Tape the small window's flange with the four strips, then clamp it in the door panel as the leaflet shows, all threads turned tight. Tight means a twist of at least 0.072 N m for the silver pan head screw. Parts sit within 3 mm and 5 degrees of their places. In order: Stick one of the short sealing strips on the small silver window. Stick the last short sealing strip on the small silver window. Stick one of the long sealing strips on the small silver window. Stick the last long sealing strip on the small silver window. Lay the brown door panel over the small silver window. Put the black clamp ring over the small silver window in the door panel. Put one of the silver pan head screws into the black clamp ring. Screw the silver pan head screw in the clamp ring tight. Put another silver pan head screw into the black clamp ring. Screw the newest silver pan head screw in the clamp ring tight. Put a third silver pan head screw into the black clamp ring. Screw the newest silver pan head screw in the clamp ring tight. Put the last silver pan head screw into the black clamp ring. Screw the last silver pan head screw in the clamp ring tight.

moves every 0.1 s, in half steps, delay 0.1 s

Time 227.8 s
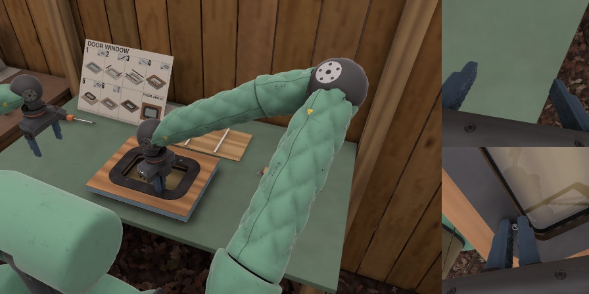C540 R453703441500600500568500573008e558588403 L356689477500600500465500406088e259648398

R501496496500600500500e453456488
R501496496500598500500
R501496496500596500500e446454485
R501496496500598500500
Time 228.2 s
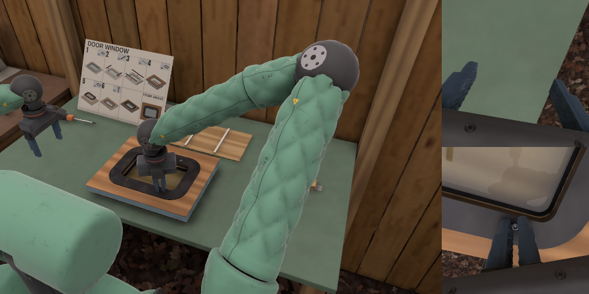C540 R453703441500600500600500507008e549577398 L356689477500600500465500406088e259648398

R501496496500600500500
R501496496500600500500
R501496496500596500500e424454480
R501496496500598500500
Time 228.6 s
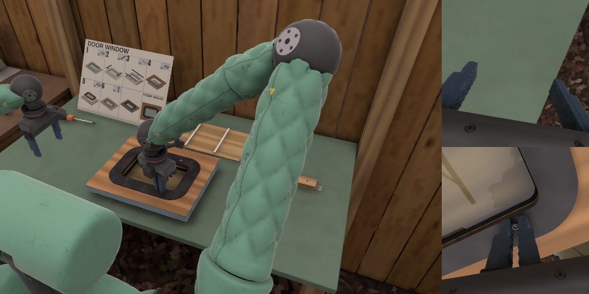C540 R453703441500600500577500436008e536565392 L356689477500600500465500406088e259648398

R501496498500600500500
R501496498500590500510
R501496498500556500509
hold
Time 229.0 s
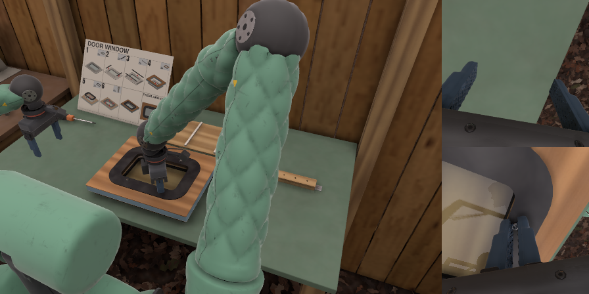C540 R453703441500600500515500401013e519555385 L356689477500600500465500406088e259648398

R503498497500502500500
hold
hold
R501496498
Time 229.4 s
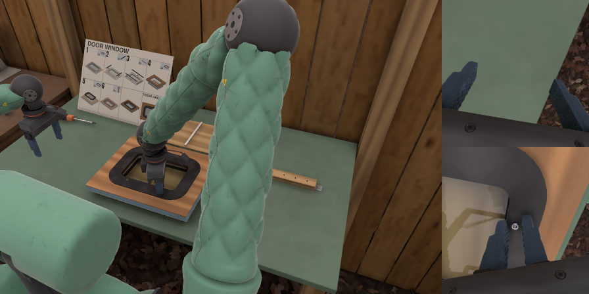C540 R453703441500600500506500400017e517553384 L356689477500600500465500406088e259648398

hold
hold
R503498499500458500500
R503498499500414500500
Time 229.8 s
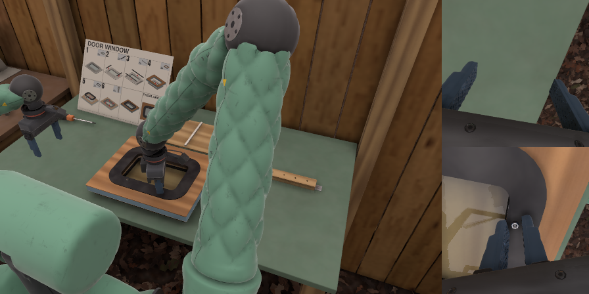C540 R452703441500600500506500400017e517553384 L356689477500600500465500406088e259648398

R503498497500400500500
R503498497500400500500
R499498497500400500500
R499498497500400500500
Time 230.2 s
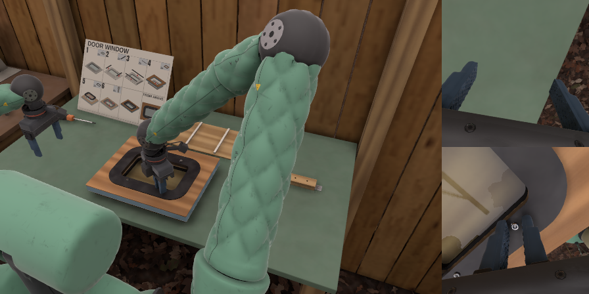C540 R453703441500600500569500428017e533563391 L356689477500600500465500406088e259648398

R501498498500402500500
R501498498500400500500
R501498496500400500500e544560535
R501498496500400500500
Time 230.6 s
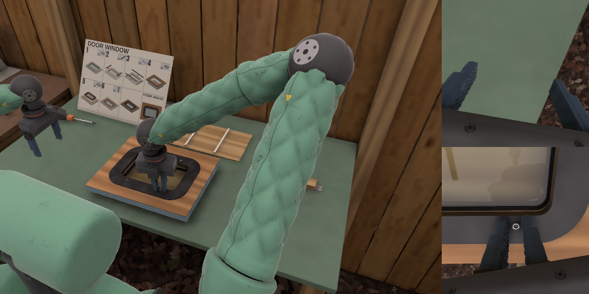C540 R452703441500600500600500496017e548576398 L356689477500600500465500406088e259648398

R501498498502400501500e538558530
R501498498500400500500
R501498496500398500500e529556529
R501498498499402502500
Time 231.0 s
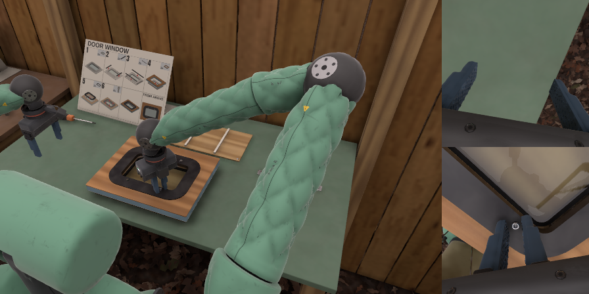C540 R452703441501600500574499567017e557587403 L356689477500600500465500406088e259648398

R501498498500400500500e525552525
R503500497500400500500
R501498496500400500500e519548523
R501498498500398500500
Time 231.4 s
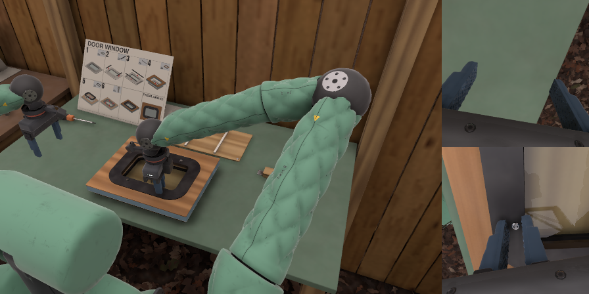C540 R453703441500600500508500600017e563597407 L356689477500600500465500406088e259648398

R501498498500400500500e513544520
R501500496500400500500
R501496498500400500500e510542517
R503498499500398500500
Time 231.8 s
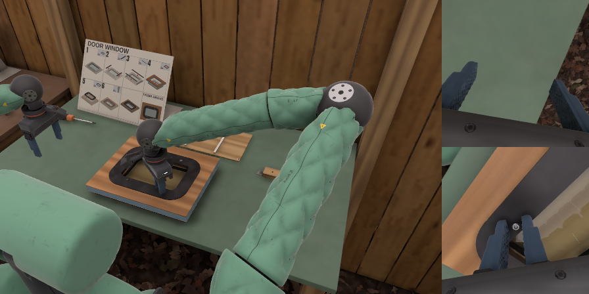C540 R452703441500600500437500577017e568606410 L356689477500600500465500406088e259648398

R501498498500398500500e509540516
R501498496500400500500
R501498496500400500500e505538515
R501498498500398500500
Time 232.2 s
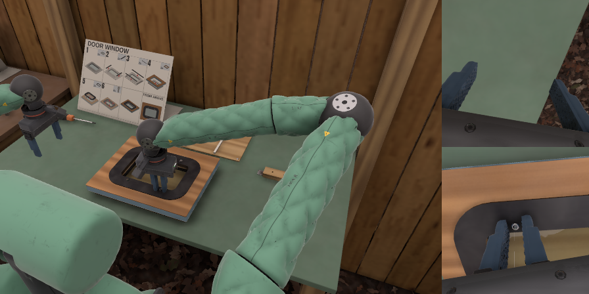C540 R453703441500600500401500511017e571614412 L356689477500600500465500406088e259648398

R501498498500398500500e502536516
R503498499500408500500
R503498499500444500500
hold
